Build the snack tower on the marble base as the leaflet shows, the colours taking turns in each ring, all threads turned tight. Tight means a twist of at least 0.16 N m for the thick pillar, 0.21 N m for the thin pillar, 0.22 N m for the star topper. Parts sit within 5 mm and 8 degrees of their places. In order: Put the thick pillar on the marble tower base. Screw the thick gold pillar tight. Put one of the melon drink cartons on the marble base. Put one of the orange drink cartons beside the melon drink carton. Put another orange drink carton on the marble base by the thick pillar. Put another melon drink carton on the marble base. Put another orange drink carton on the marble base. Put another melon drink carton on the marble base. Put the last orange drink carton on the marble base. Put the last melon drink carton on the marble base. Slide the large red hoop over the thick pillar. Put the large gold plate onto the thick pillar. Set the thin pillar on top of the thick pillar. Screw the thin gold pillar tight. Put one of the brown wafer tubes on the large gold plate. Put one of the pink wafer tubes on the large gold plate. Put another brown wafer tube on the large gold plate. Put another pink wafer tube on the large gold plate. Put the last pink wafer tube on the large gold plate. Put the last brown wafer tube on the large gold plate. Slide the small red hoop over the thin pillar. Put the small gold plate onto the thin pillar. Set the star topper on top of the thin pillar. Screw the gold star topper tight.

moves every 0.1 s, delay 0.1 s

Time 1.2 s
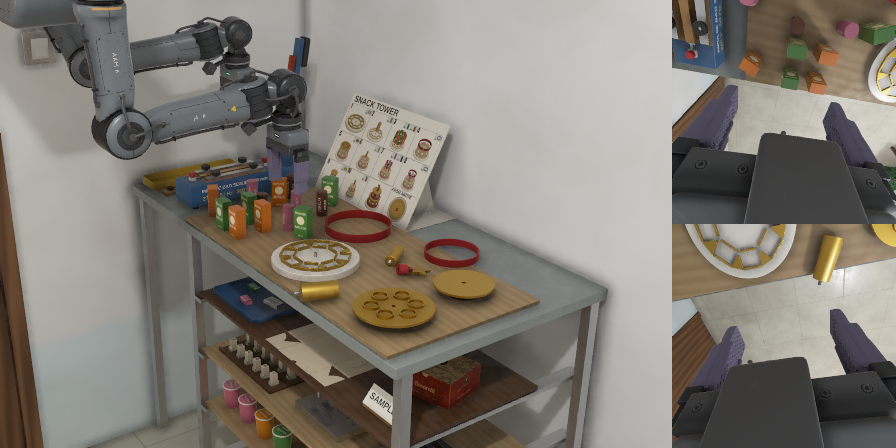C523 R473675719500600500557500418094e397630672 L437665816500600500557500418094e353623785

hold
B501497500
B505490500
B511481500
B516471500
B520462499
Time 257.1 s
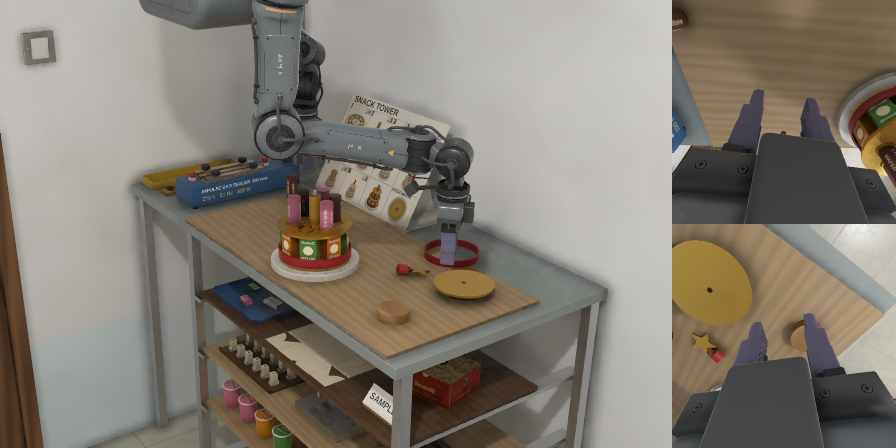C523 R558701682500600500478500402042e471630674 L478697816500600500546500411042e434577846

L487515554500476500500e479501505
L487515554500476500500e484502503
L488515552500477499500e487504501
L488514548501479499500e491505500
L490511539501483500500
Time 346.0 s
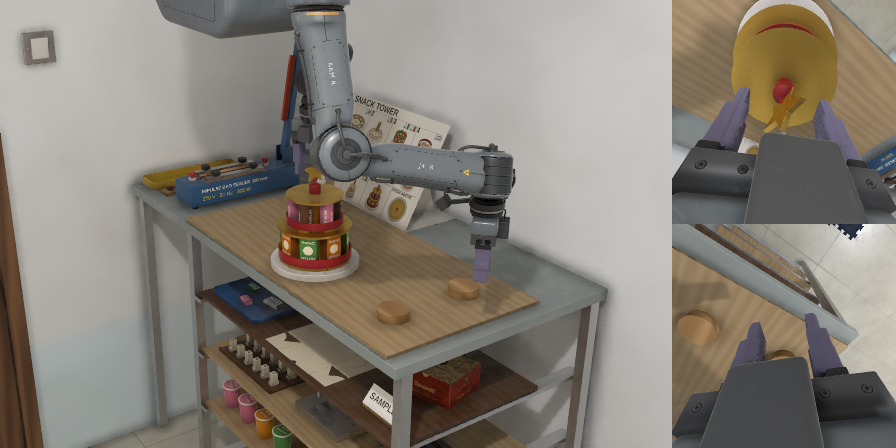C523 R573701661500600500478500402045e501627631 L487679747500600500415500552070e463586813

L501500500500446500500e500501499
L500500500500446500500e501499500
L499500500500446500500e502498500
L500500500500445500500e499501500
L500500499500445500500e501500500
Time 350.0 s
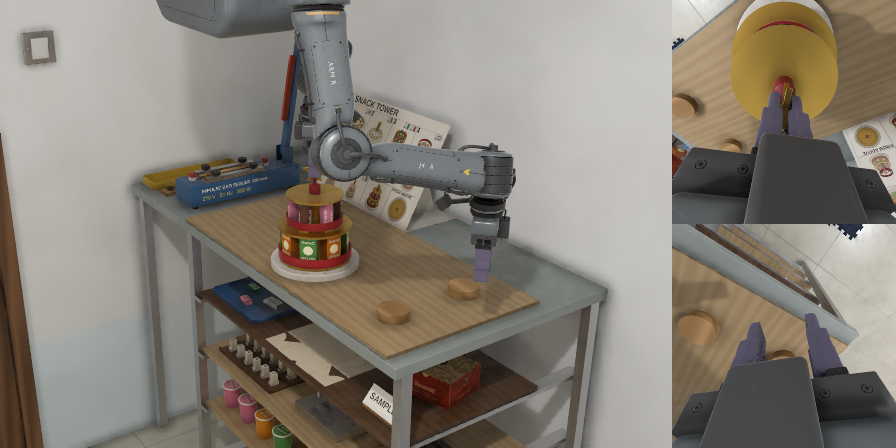C523 R573701661500600500478500402045e501627631 L488679747500600500519500598009e479569809

L498500499500555500500e499501501
L498500500500555500500e497502503
L498500500500555500500e500499501
L498500500500554500500e499500501
L498500500500554500500e497502502
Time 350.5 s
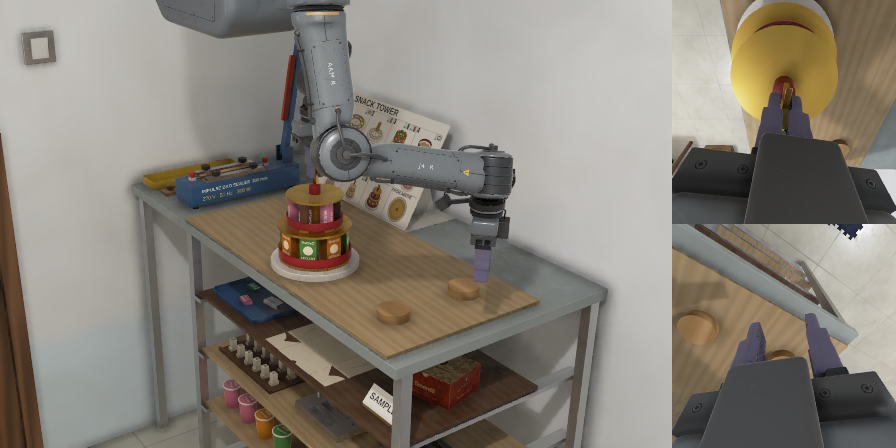C523 R573701661500600500478500402045e501627632 L487679747500600500595500532009e479568809

L499500500500555500500e499500501
L499500501500555500500
L499500501500552500500
L499500500500541500500
L500500500500529500500
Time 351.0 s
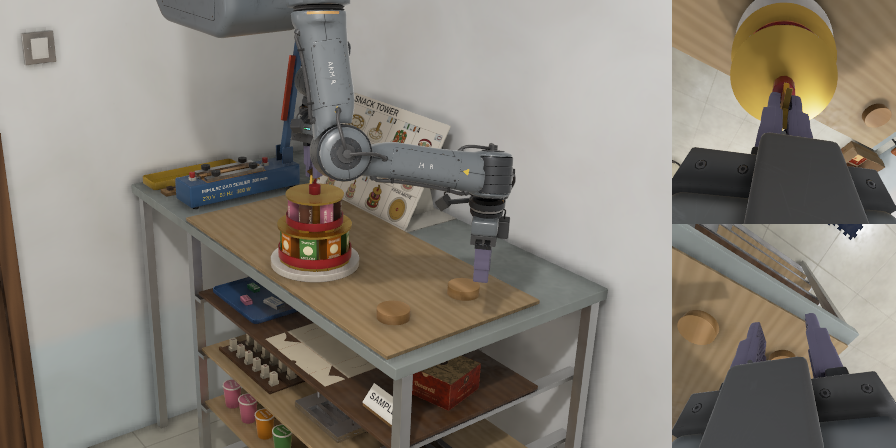C523 R573701661500600500478500402045e501627631 L487679747500600500582500443009e481566808

L500500500500524500500
L500500499500523500500e516482487
L500500499500519500500e529467471
L500500500500511500500e523472476
hold
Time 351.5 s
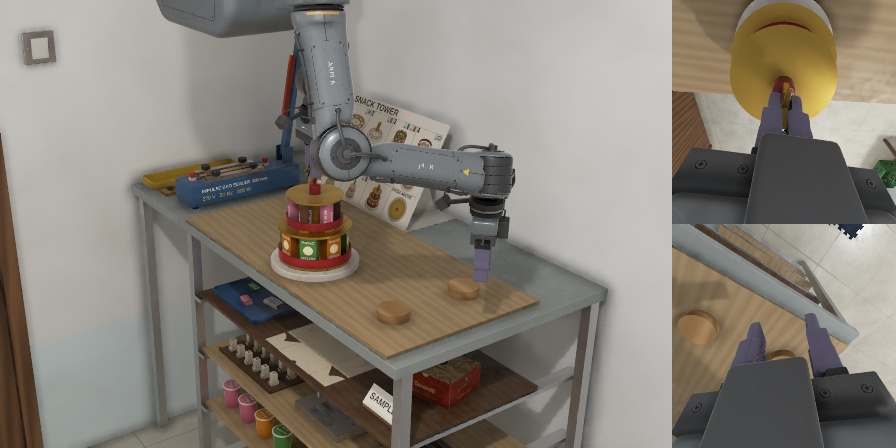C523 R573701661500600500478500402045e501627631 L487679747500600500545500411009e490556800

hold
hold
L500500500500499500540
L500500500500499500540
L500500500500500500540
L500500500500500500540
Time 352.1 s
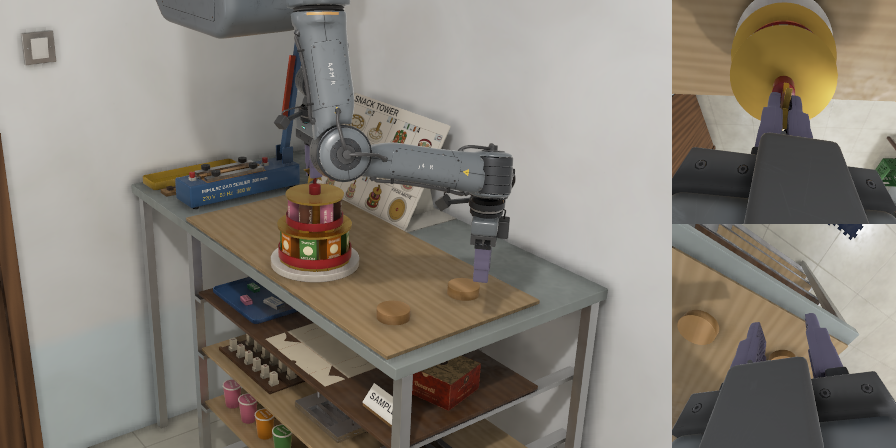C523 R572701661500600500478500402045e501627631 L487679747500600499545499411009e491553798

L500500500500500500540
L500500500500500500540
L500500500500500500540
L500500500500500500540
L500500500500500500534
hold
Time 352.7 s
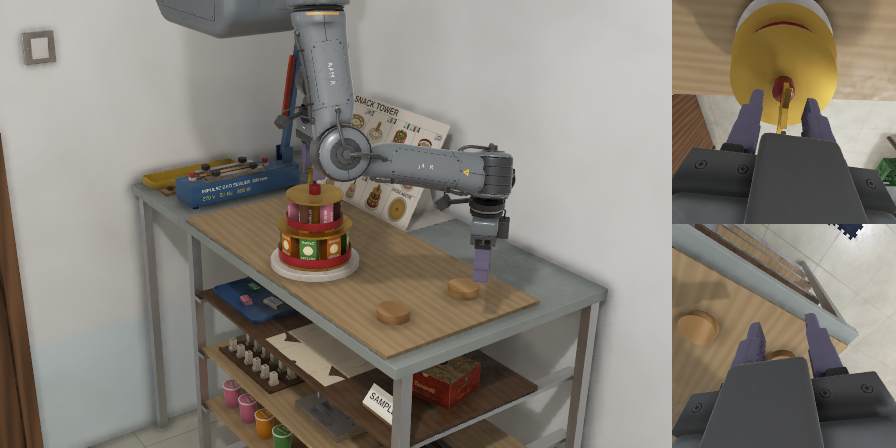C523 R572701661500600500478500402045e501627631 L487679747500600499545499411049e491553798

hold
hold
hold
hold
L500500500500494500500
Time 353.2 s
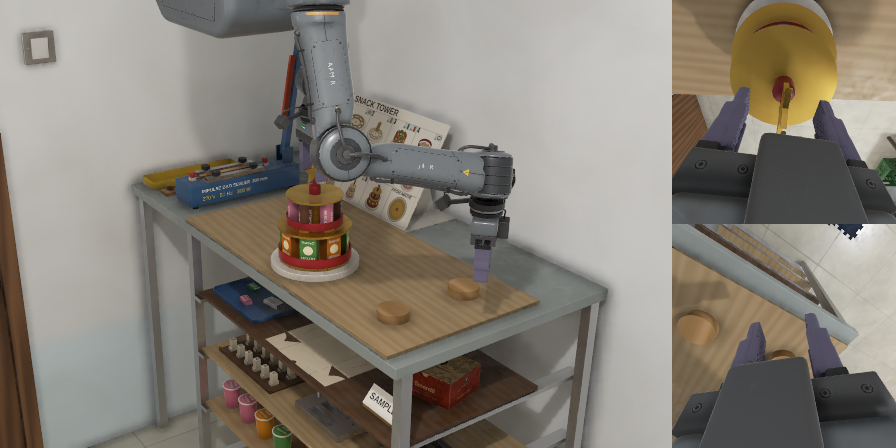C523 R572701661500600500478500402045e501627631 L487679747500600499545499411070e491553798

L500500500500474500500
L500500499500456501500e482523519
L500500500500450501500e470536528
L500500501500449500500e466540525
L500500501501449500500e472533517
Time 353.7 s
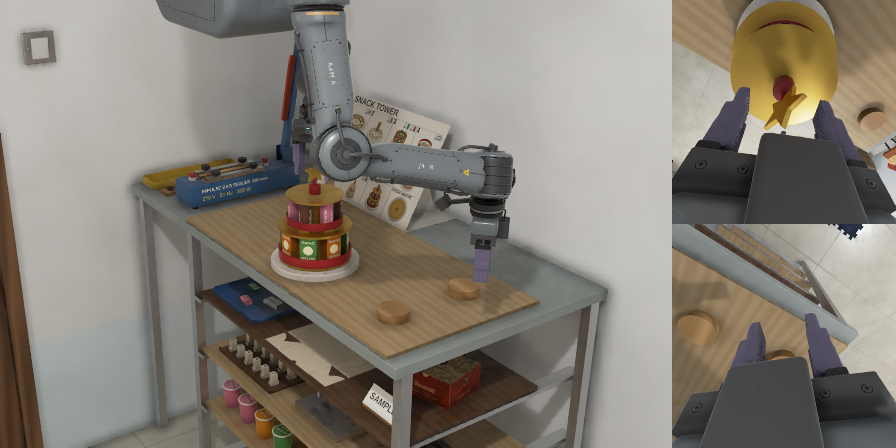C523 R572701661500600500478500402045e501627631 L487679747500600499590500457070e484563806

L500500500500449500500
L500501499500449500500
L500501500500449500500
L500500500500449500500
L500500500500449500500
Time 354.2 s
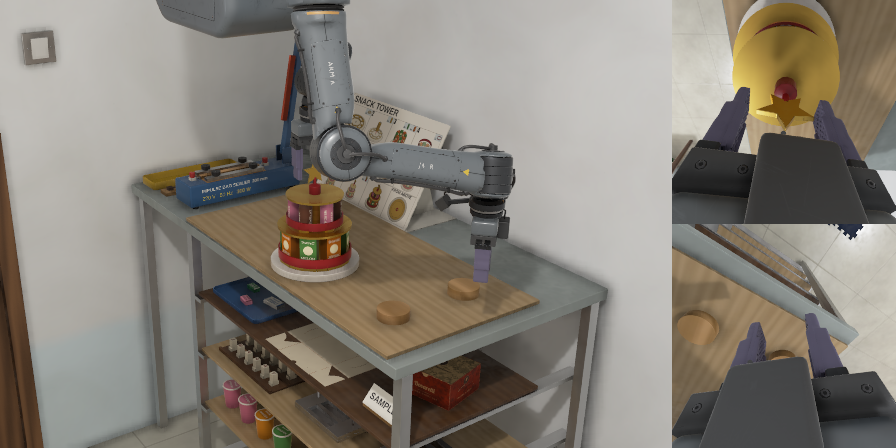C523 R572701661500600500478500402045e501627631 L487679747500600499586501551070e472576812

L501500500500449500500
L500500500500449500500e496506499
L500500500501449500500
L500500499500449500500
L499500499500449500500
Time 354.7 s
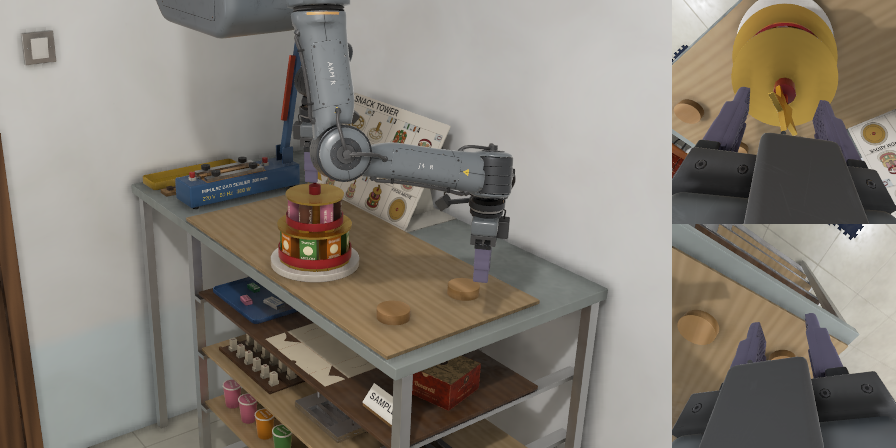C523 R573701661500600500478500402045e501627631 L487679747500600500505500600070e468581813

L500500500500456500496
L501500500500475500500
hold
L500500500500499500496
hold
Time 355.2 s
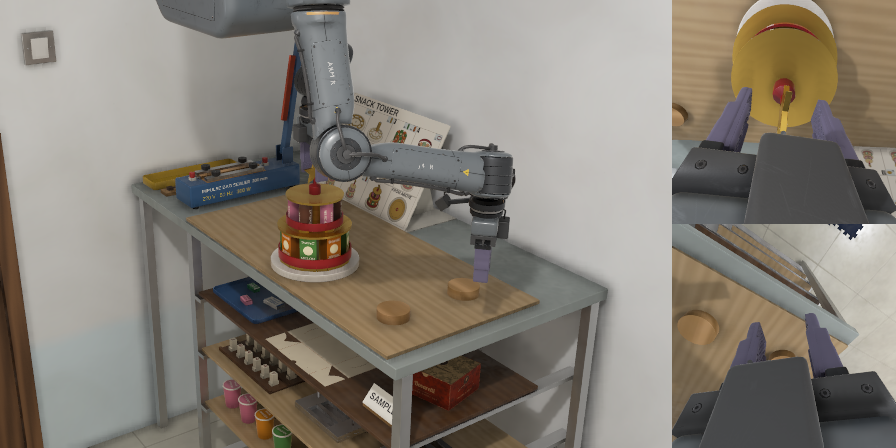C523 R572701661500600500478500402045e501627631 L487679747500600500455500589062e464586813

L500500500500501500496
hold
L500500500500500500496
hold
L499500500500500500496
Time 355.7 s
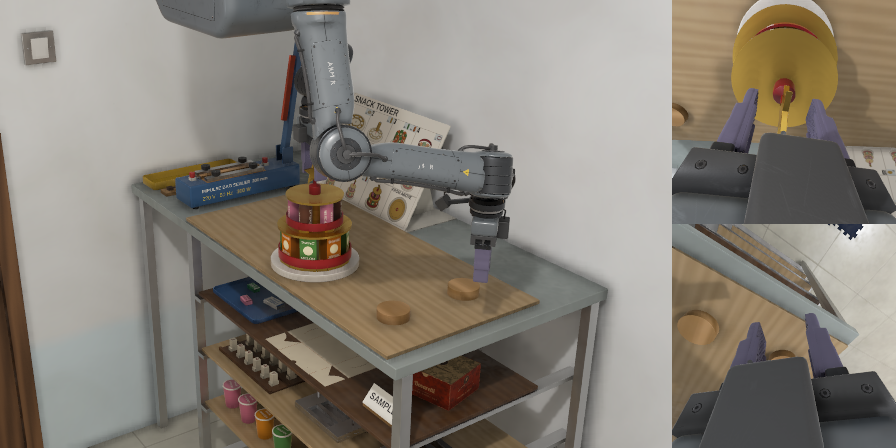C523 R572701661500600500478500402045e501627631 L487679747500600500455500589054e464586813

hold
L500500500500500500496
hold
L500500500500500500496
hold
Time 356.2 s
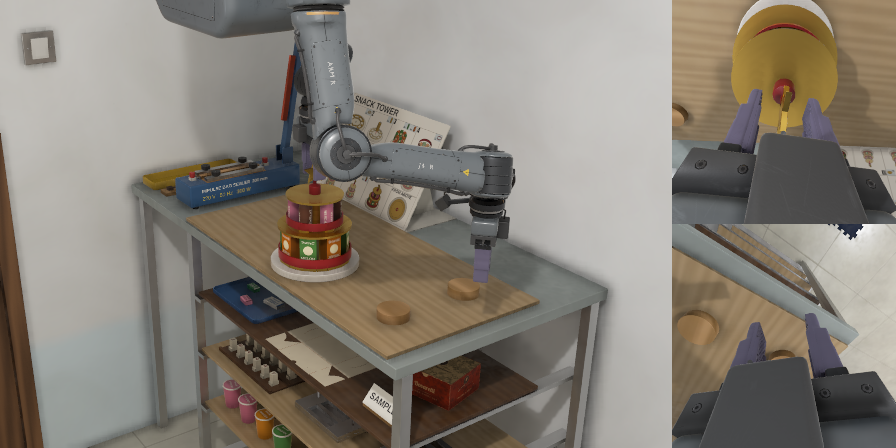C523 R572701661500600500478500402045e501627631 L487679747500600500455500589042e464586813

L500500500500500500496
hold
L500500500500500500496
hold
L500500500500500500496
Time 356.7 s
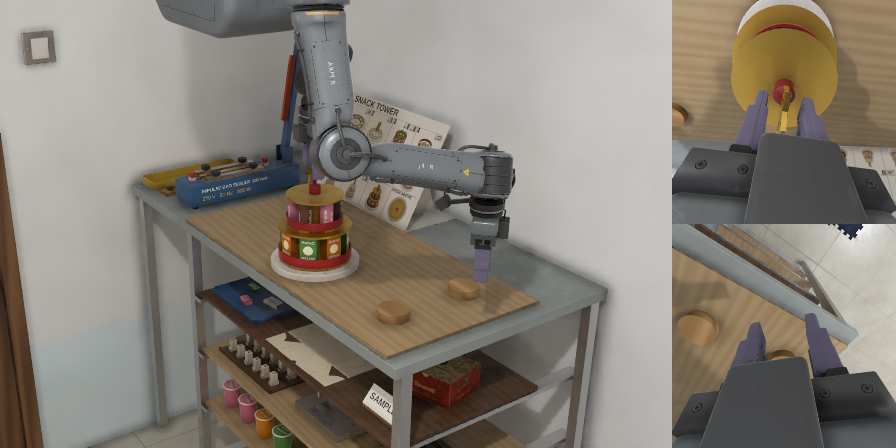C523 R572701661500600500478500402045e501627631 L487679747500600500455500589034e464586813

hold
L500500500500500500496
hold
L500500500500500500496
hold
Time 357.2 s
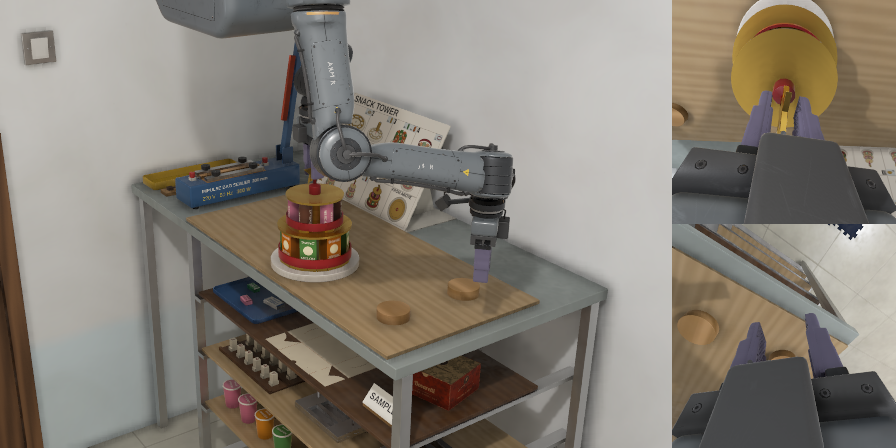C523 R572701661500600500478500402045e501627631 L487679747500600500455500589022e464586813

L500500500500500500496
hold
L500500500500500500496
hold
L500500500500500500496
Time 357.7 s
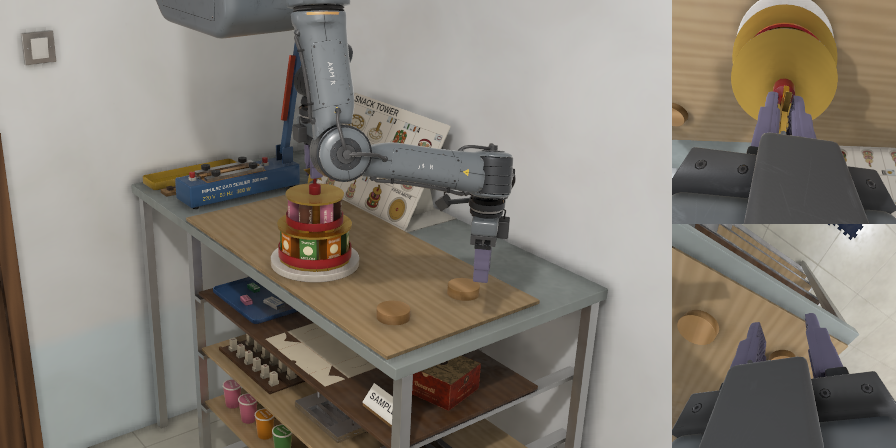C523 R572701661500600500478500402045e501627631 L487679747500600500455500589014e464586813

hold
L500500500500500500497
hold
hold
L500500500500504500500e504496500
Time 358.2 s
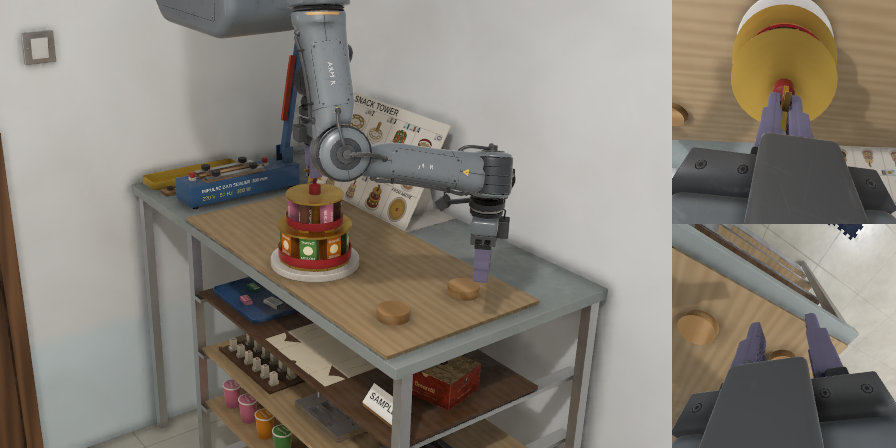C523 R572701661500600500478500402045e501627631 L487679747500600500455500589010e464586813

L500500500500517500500
L500500500500528500500
L500500499500532500500
L500500499500532500500
L500500499500527500500
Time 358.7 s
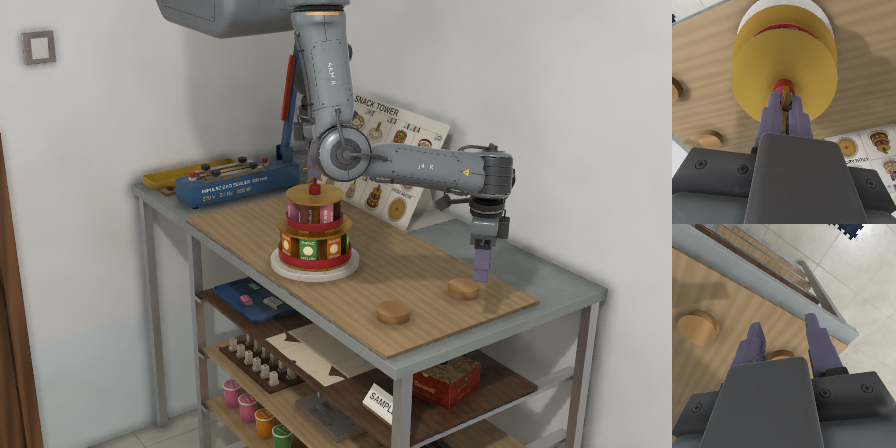C523 R572701661500600500478500402045e501627632 L487679747500600500495500600010e466583813

L500500499500521500500
L500500499500516500500
L500500499500511500506
hold
hold
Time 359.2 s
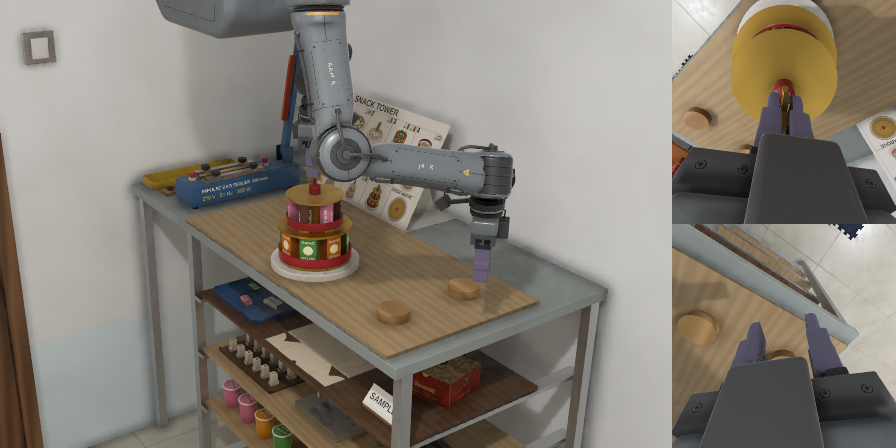C523 R572701661500600500478500402045e501627632 L487679747500600500524500597011e468581813

hold
hold
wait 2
L500500499500501500540
L500500499500501500540
L501500500500501500540
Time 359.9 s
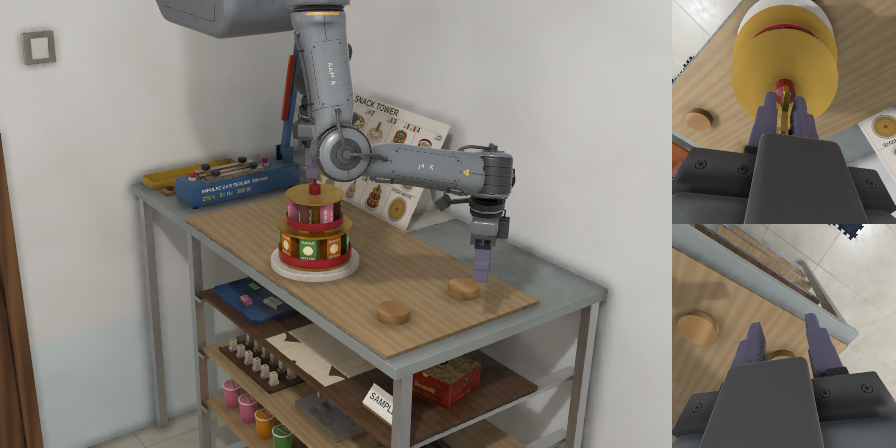C523 R572701661500600500478500402045e501627632 L487679747500600500526500597025e468580813

L501500500500500500531
L500500500
hold
L500499500500497500500
L500497500500489500500
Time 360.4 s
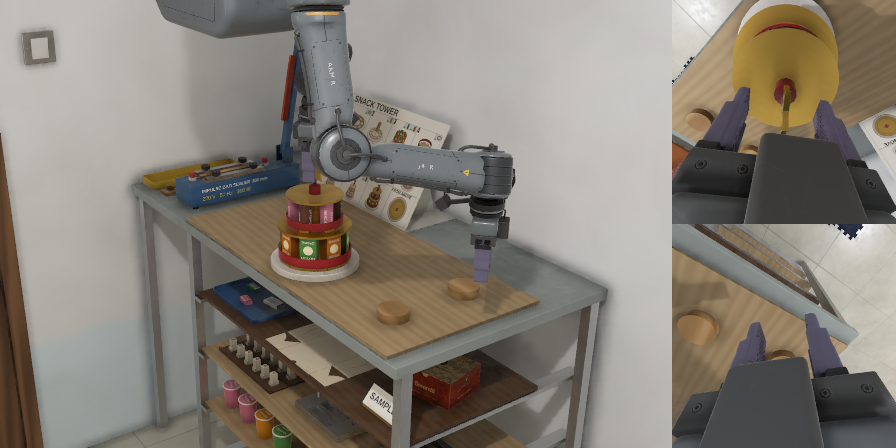C523 R572701661500600500478500402045e501627632 L487679747500600500526500596070e468580813

L500494500500477500500
L500490500500461500500
L500486500500450500500e498499502
L500485500500446500500e506489502
L501486500500447501500e513480501
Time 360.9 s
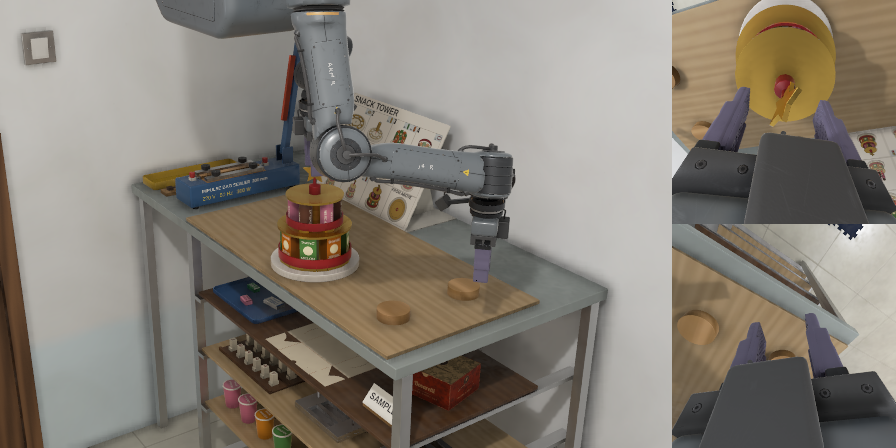C523 R572701661500600500478500402045e501627632 L487675747500600500470500596071e466581814

L500487500500454501500e515477500
L500490500500463500500e510483500
L499494500500475500500
L500496500500485500500
L500498500500492501500
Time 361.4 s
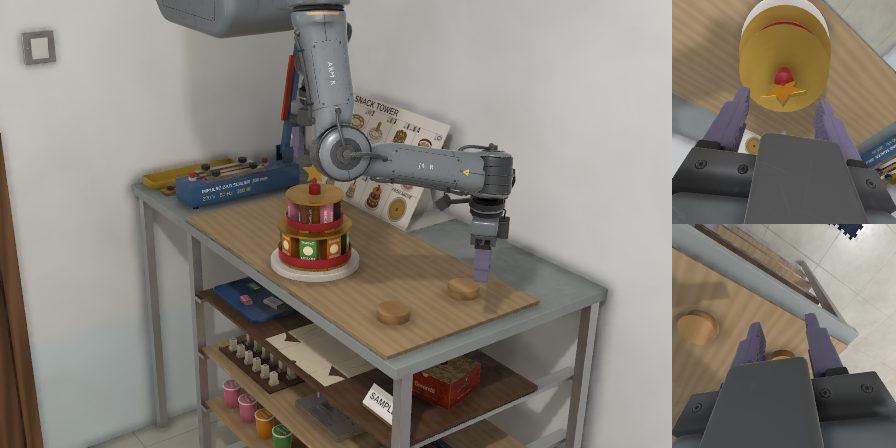C523 R572701661500600500478500402045e501627631 L487668747500600500412500547070e471573814

L500497501500496501500
L498491503e495500504
L493486509e488497510
L483490523e475492521
L475496537
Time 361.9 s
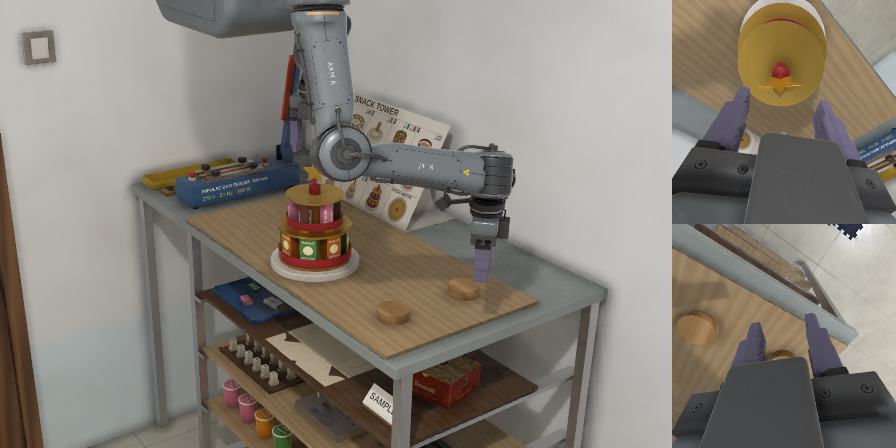C523 R573701661500600500478500402045e501627631 L486664749499600500408500540070e469572816

L468502546
L466505550
L465506550
L468506545e431485517
L474506536e446486509
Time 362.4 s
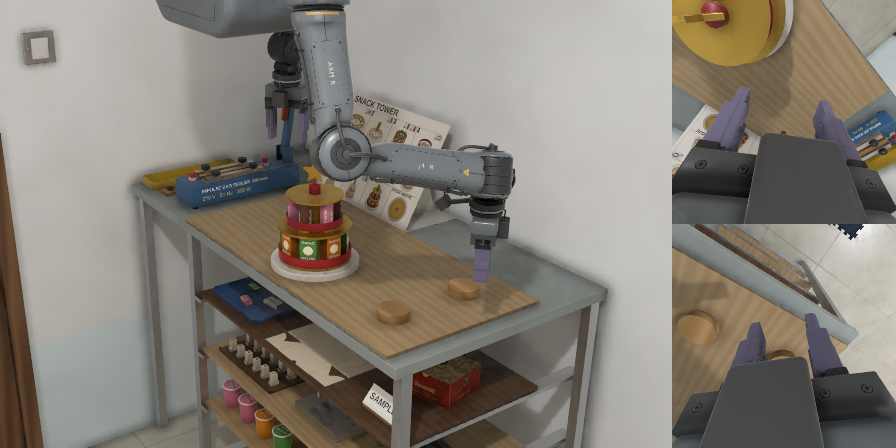C523 R572701661500600500478500402045e501627631 L469665774499600500408500540070e436566833

L482506526
L490507515
L495508507
L498506502
L500503500
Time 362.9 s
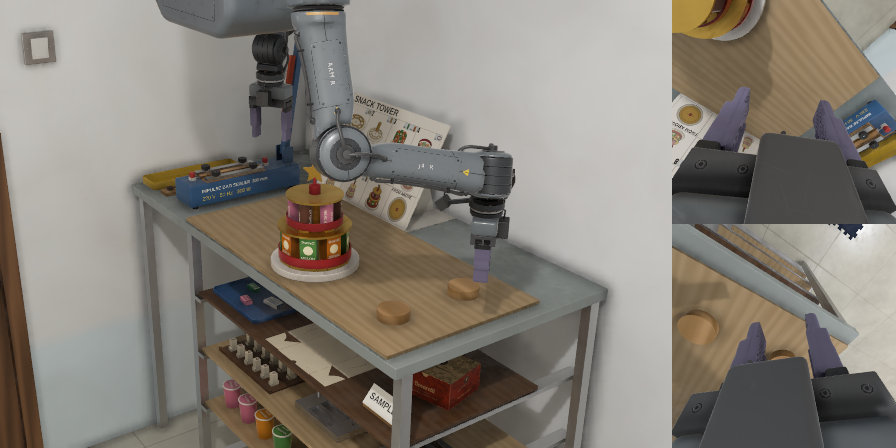C523 R572701661500600500478500402045e501627631 L460669786499600500408500540070e417562835

hold
L500501500
hold
hold
hold
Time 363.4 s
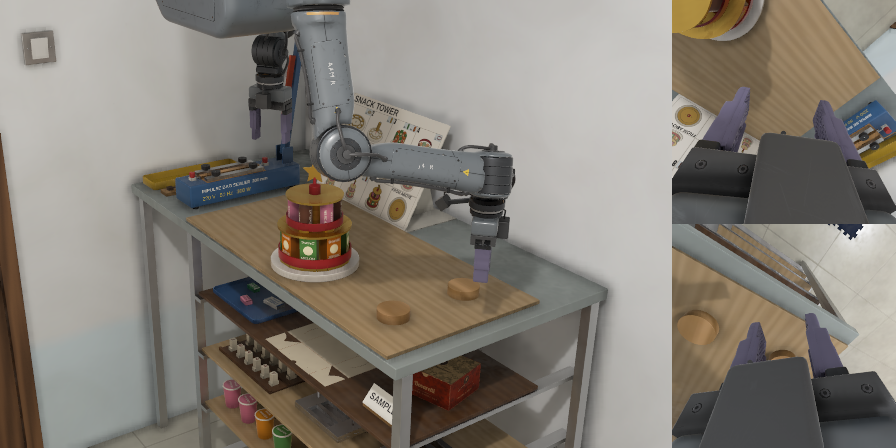C523 R572701661500600500478500402045e501627631 L460670786499600500408500540070e417563835

hold
hold
hold
hold
hold
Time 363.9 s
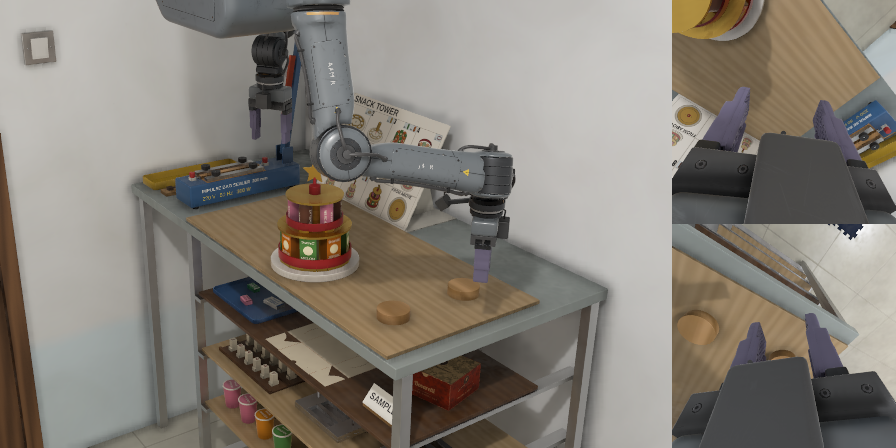C523 R572701661500600500478500402045e501627631 L460670786499600500408500540070e417563835

hold
hold
hold
hold
hold
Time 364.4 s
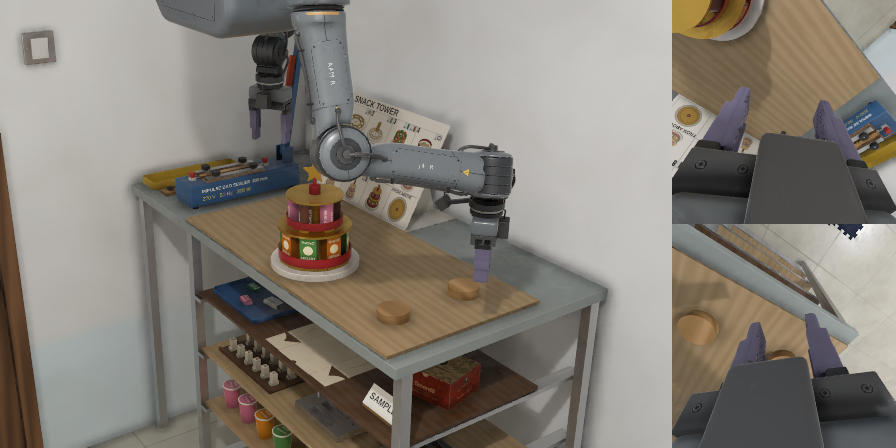C523 R572701661500600500478500402045e501627631 L460670786499600500408500540070e417563835

done
